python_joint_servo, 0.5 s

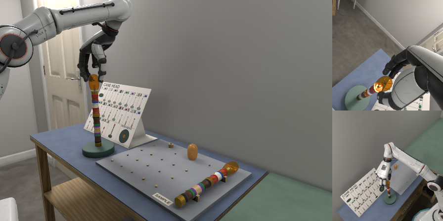R joints -18 23 52 -13 136 -137, 515 282 334, -1 -1 -100, -42 91 0, 49, tips 21 31 176, 34 102 178, 9 102 178, -14 57 94, -31 56 85. Torso joints 328. Base. Camera 220 -689 429, 54 80 -24, 83 -56 0
arm.servo_j([-0.311, 0.394, 0.911, -0.221, 2.373, -2.391])
arm.gripper.move(0.049)
arm.move_thumb(0.021, 0.031, 0.176)
arm.move_index(0.034, 0.102, 0.178)
arm.move_middle(0.009, 0.102, 0.178)
arm.move_ring(-0.014, 0.057, 0.094)
arm.move_little(-0.031, 0.056, 0.085)
torso.move(0.328)
base.move(0.000, 0.000, 0.000)

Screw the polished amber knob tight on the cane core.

arm.servo_j([-0.313, 0.396, 0.908, -0.222, 2.374, -2.383])
arm.gripper.move(0.040)
arm.move_thumb(0.021, 0.036, 0.176)
arm.move_index(0.034, 0.098, 0.178)
arm.move_middle(0.009, 0.097, 0.178)
arm.move_little(-0.030, 0.055, 0.084)
